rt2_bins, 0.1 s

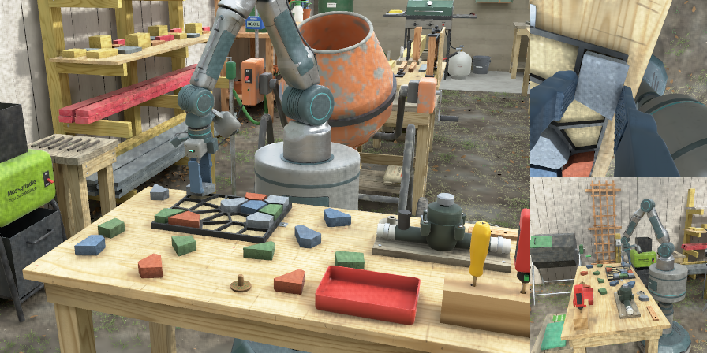R 257 -286 52, -15 4 -99, -96 23 15, 48. Base. Camera 1851 46 625, -94 -9 -33, -10 100 -1

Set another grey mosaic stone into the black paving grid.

0 128 128 128 128 128 128 150 128 128 128
